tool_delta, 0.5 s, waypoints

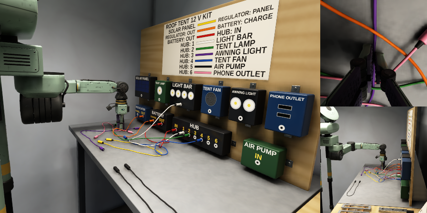R -222 333 1138, 0 100 0, 42 0 -91, 3. Base. Camera 350, 1 16 99, 100 -5 0

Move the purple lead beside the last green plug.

R489495492500500494497 B500499500
